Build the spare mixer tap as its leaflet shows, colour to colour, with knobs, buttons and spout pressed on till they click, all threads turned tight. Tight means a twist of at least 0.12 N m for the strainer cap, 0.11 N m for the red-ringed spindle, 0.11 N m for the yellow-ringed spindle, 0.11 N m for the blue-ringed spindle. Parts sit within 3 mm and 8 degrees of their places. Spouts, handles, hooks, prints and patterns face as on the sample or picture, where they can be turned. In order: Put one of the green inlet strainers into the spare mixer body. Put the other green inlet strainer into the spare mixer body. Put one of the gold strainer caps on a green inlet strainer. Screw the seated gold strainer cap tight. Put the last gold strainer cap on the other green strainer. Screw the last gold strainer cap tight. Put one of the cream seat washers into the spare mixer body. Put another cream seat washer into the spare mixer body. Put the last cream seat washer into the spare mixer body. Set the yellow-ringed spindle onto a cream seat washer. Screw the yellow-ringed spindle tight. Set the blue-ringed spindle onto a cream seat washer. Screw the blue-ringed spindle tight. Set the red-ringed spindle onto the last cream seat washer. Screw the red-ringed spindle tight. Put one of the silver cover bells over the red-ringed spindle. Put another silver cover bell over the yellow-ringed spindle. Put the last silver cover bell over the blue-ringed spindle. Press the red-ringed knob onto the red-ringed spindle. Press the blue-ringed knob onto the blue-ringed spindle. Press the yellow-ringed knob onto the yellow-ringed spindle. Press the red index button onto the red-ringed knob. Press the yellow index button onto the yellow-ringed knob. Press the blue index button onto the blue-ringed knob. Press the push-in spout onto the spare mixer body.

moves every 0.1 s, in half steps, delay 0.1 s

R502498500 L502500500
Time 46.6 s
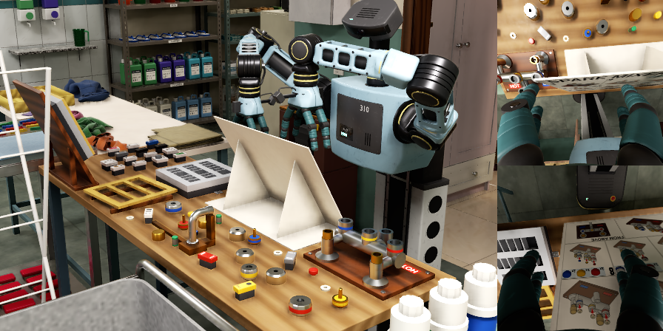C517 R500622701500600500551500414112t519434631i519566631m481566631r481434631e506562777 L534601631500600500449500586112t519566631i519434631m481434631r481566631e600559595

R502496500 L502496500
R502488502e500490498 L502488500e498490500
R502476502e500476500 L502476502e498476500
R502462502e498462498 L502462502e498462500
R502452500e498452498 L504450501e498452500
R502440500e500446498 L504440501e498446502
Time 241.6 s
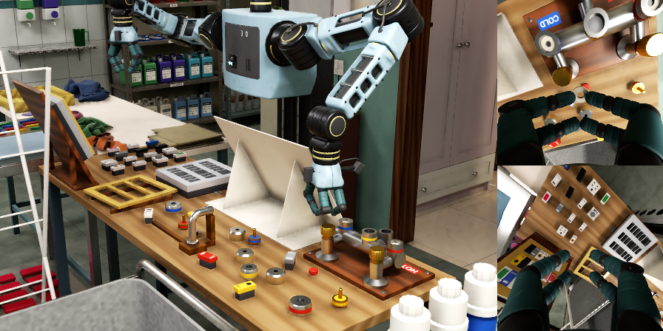C517 R400578768501600500597499475027t519478631i519522631m481522631r481478631e441555824 L544635584499600501530501405010t519513609i519487609m481492606r481508606e585528620

L605522502498478498500
L583524501500482500500
L553522501
L528518498500494498500
L512512498500498498500
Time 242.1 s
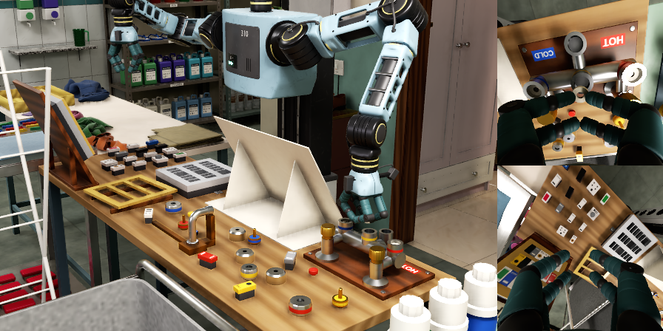C517 R400578768500600500597500475027t519478631i519522631m481522631r481478631e441555824 L562639584499600500543501410010t519513609i519487609m481492606r481508606e588526626

hold
hold
hold
L500498502
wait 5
L498500502
hold
hold
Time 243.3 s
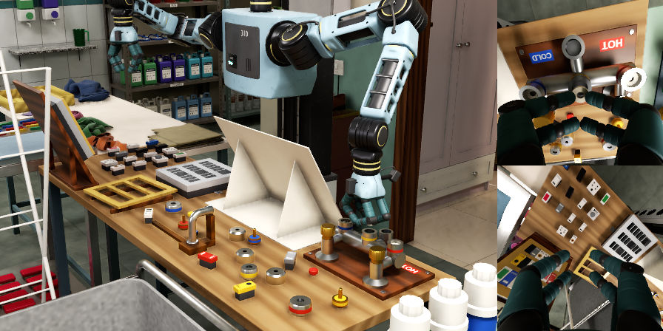C517 R400578768500600500597500475027t519478631i519522631m481522631r481478631e441555824 L564641584500600500544500410010t519513609i519487609m481492606r481508606e588526626

L500500502
L500500502
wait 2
L500502500
L500506500
L500512500
L502516502
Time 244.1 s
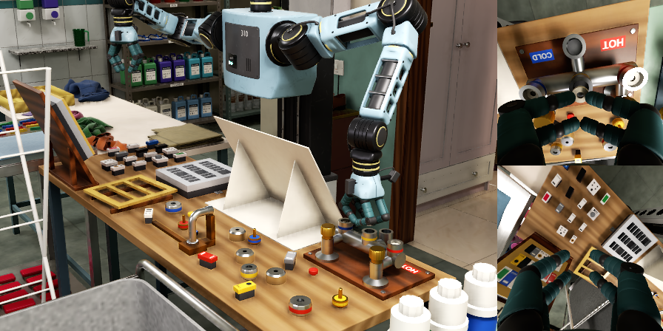C517 R400578768500600500597500475027t519478631i519522631m481522631r481478631e441555824 L563641584500600500544500410010t519513609i519487609m481492606r481508606e588527625

L502518500
L502516500
L500514500
L500510502
hold
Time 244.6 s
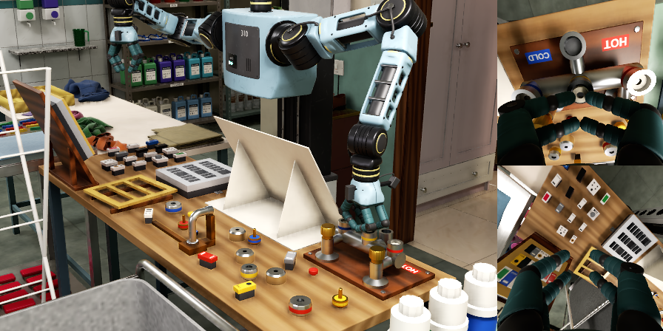C517 R400578768500600500597500475027t519478631i519522631m481522631r481478631e441555824 L563645584500600500544500410010t519513609i519487609m481492606r481508606e587528623

hold
hold
Lt500497499i500504497
Lt500499500i500502499
Lt500501500i500499500m500499500r500501500
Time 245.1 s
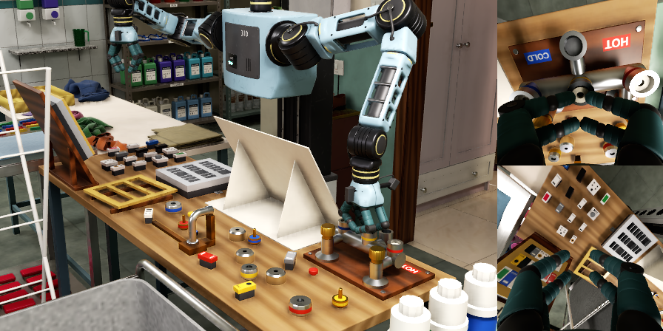C517 R400578768500600500597500475027t519478631i519522631m481522631r481478631e441555824 L563646584500600500544500410010t519513609i519487609m481492606r481508606e587529623

Lt500504500i500496500m500497500r500503500
Lt500506499i500494500m500494500r500506500
Lt500509500i500491500m500487502r500513502
Lm500488502r500512502
hold
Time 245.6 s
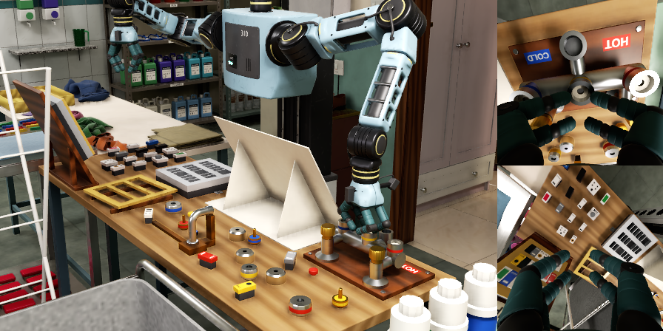C517 R400578768500600500597500475027t519478631i519522631m481522631r481478631e441555824 L563646584500600500544500410024t519521609i519480609m481485607r481515607e587529623

Lm500495501r500505501
Lm500497501r500503501
L500498500
L500486502
L500472502
L502454502e514480532
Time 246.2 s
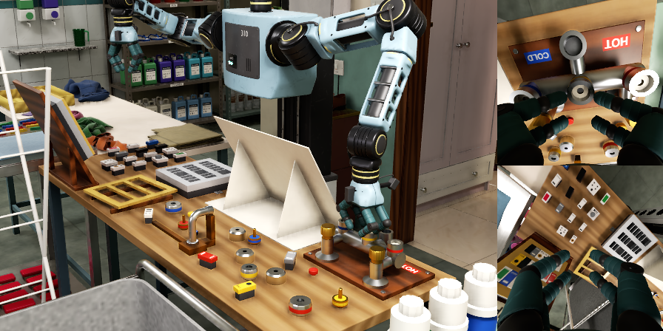C517 R400578768500600500597500475027t519478631i519522631m481522631r481478631e441555824 L563645584500600500544500410030t519523609i519477609m481477609r481523609e587529623

L502442502
L502444502
L500454500
L500474500
L500488500
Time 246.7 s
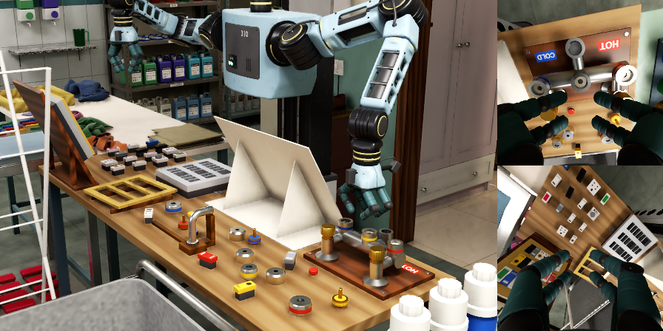C517 R400578768500600500597500475027t519478631i519522631m481522631r481478631e441555824 L564634584500600500544500410030t519523609i519477609m481477609r481523609e589524630

hold
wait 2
Li500499501
Lt500505507i500495507m500495507r500505507
Lt500517517i500481518m500481518r500519518
Lt500531521i500467521m500466522r500534522
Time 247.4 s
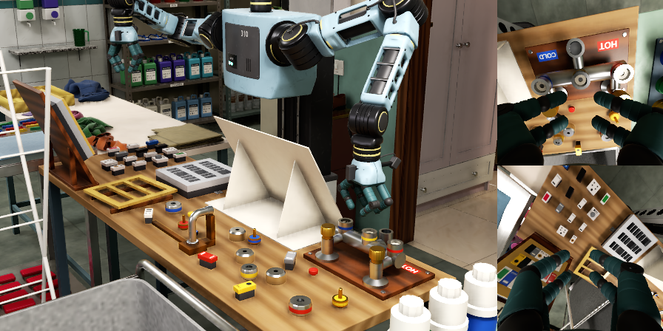C517 R400578768500600500597500475027t519478631i519522631m481522631r481478631e441555824 L564633584500600500544500410032t519524610i519476610m481476610r481524610e589523630

Lt500535515i500466516m500466516r500534516
Lt500524507i500472507m500472507r500528507
Lt500512501
Lt500506500
hold
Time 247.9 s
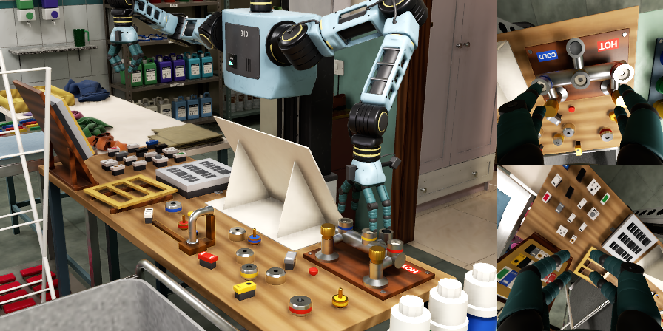C517 R400578768500600500597500475027t519478631i519522631m481522631r481478631e441555824 L563633584500600500544500410110t519563632i519437631m481437631r481563631e589523630

L500500498500498500500t500496500i500506500m500506500r500494500
L494498489500488500500t500488500i500512500m500512500r500488500
L487496476500472500500i500512500
L476492453500448500500t500490499i500511499m500511499r500489499
R500500500 L463490430500422500500t500490500i500511500m500511500r500489500e482522458
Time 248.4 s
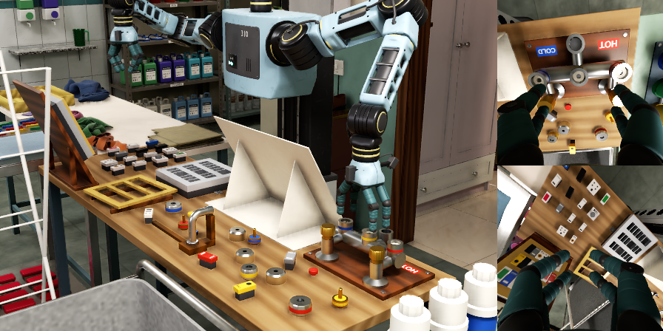C517 R400578768500600500597500475027t519478631i519522631m481522631r481478631e441555824 L563633582500600500549500413096t519556632i519444631m481444632r481556632e589523629

L451486405498398500500t500489500i500511500m500511500r500489500e472532443
L444488392498380500500t500488500i500512500m500512500r500488500e465540434
L445502390498370500500t500489500i500512500m500511500r500489500e454546427
L450520398498366500500t500489500i500511500m500511500r500489500e450556428
L460550408498366500500t500488500i500512500m500512500r500488500
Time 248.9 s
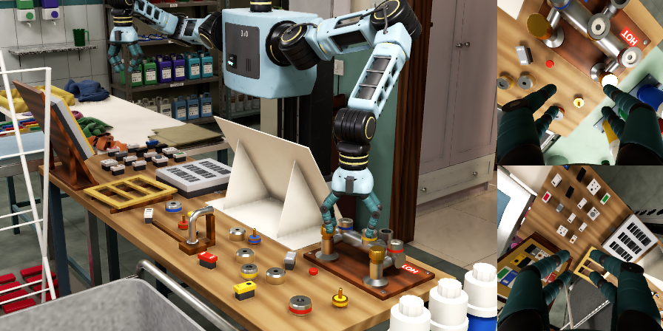C517 R400578768500600500597500475027t519478631i519522631m481522631r481478631e441555824 L552631561500600500598500479062t519539631i519461631m481460631r481540631e582530617

L470572421498368500500t500488500i500512500m500512500r500488500
L480588436498378500500t500495500i500511500m500512500r500488500
L490588451498394500500t500494500i500505500m500505500r500495500
L496572466498420500500t500498499
L499550478496444499500t500494498i500506498m500506498r500494498
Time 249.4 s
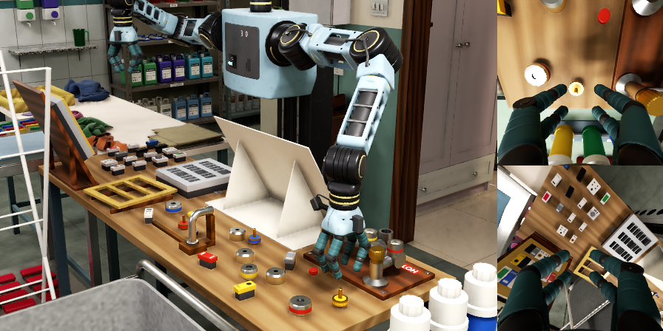C517 R400578768500600500597499475027t519478631i519522631m481522631r481478631e441555824 L546645546500600501581499559037t519527632i519474631m481474631r481526631e570546603

L501526490498470498500t500499500i500501500m500501500r500499500
L501510496498486498500t500497500i500506499m500506499r500494499
Lt500494499i500509498m500510498r500491498
L502498502498500500500t500500501i500500501m500500501r500500501
Lt500502501i500497501m500497501r500503501
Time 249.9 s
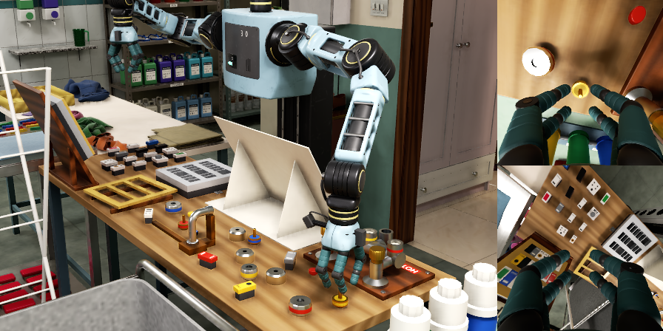C517 R400578768500600500597500475027t519478631i519522631m481522631r481478631e441555824 L546652543500600500562500578023t519520630i519481630m481481630r481519630e565551601

Lt500504501r500505501
Lm500497500
hold
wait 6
L502510502
L502524502
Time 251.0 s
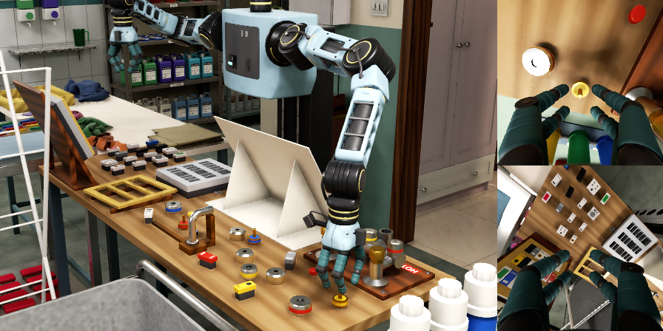C517 R400578768500600500597500475027t519478631i519522631m481522631r481478631e441555824 L546652543500600500563500578031t519524631i519477631m481476631r481524631e566551601

L502540502
L500548502
L502542502
L502530502
L500514502
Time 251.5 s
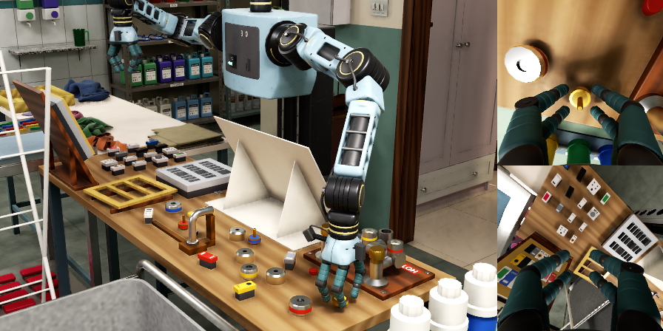C517 R400578768501600500597500475027t519478631i519522631m481522631r481478631e441555824 L546661543500600500563500578031t519524631i519476631m481476631r481524631e562556600

hold
L501500504
Lt500494500i500506500m500506500r500494500
Lt500497500i500503500m500502500r500498500
Lt500493498i500510497m500510497r500490497
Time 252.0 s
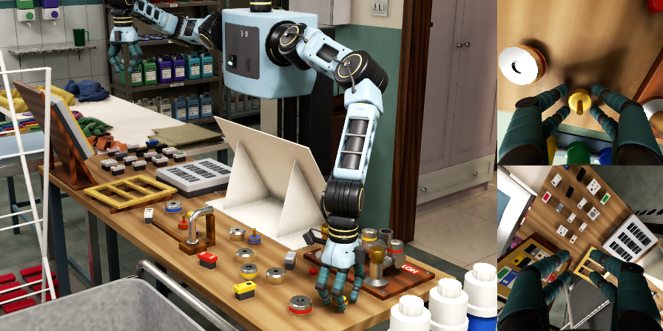C517 R400578768500600500597500475027t519478631i519522631m481522631r481478631e441555824 L546662543500600500563500578030t519523631i519477631m481477631r481523631e561557599

Lt500495500i500506500m500505500r500495500
hold
Lt500497501i500503501m500502501r500498501
Lt500496501i500503501m500503501r500497501
Lt500496499i500505499m500504499r500496499
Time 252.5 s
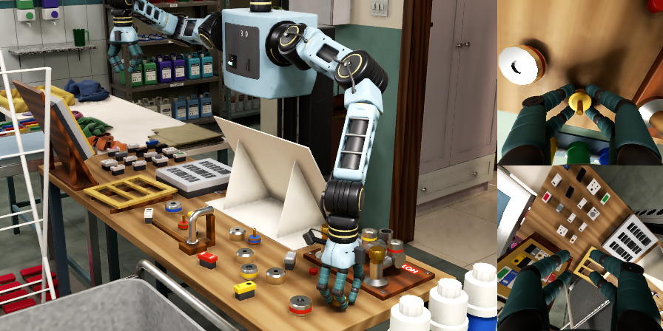C517 R400578768500600500597500475027t519478631i519522631m481522631r481478631e441555824 L546662543500600500563500578013t519515631i519485631m481484631r481516631e561557599

Lt500491496i500513494m500512495r500488495
Lt500491495i500515493m500514494r500486494
Lt500493497i500512495m500512495r500489495
L502496502i500511495r500489495
L502492502t500494498i500512495m500512495r500488495
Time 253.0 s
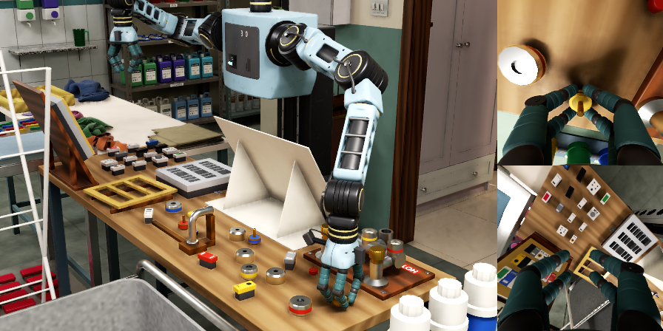C517 R400578768501600500597500475027t519478631i519522631m481522631r481478631e441555824 L546662543500600500563500578005t519511630i519490630m481488630r481513630e561557599

L502482502r500487495
L500470502
L500456502i500511495r500488495
L500448502
L502450502t499494497i500512494m500513494r500487494
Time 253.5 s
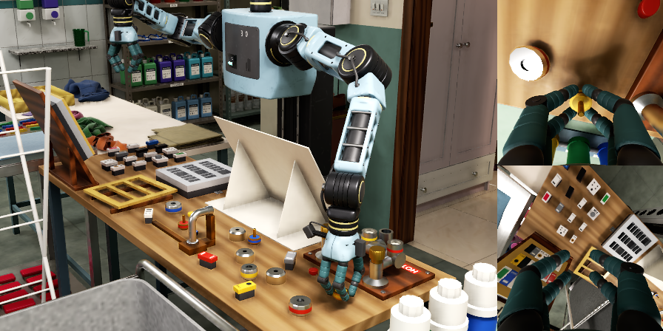C517 R400578768500600500597500475027t519478631i519522631m481522631r481478631e441555824 L546657543500600500563500578004t519510630i519490630m481488630r481513630e563554600

L502460502t499493497i500513494m500514494r500485494
Lt499492496i500515493m500515493r500484493
Lr500483492
L500496502t499492496m500516492
Lm500516493
